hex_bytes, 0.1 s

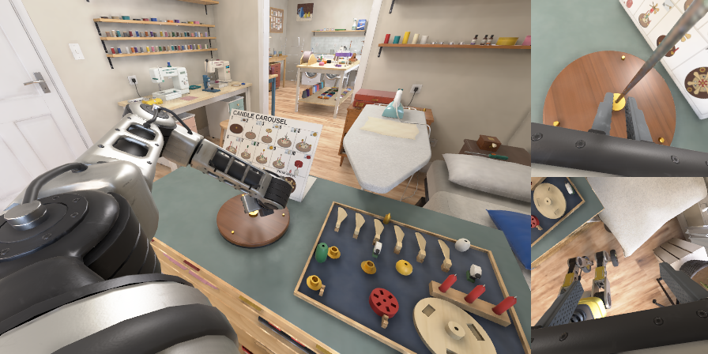R 405 79 -166, 0 100 0, 64 0 -77, 110. L -34 445 509, -28 71 65, 91 0 40, 19. Base. Head 50 34. Camera 534, 0 56 83, 100 0 0

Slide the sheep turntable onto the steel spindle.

80080080080080080000077785D76178B7FD877BD1800800800800800
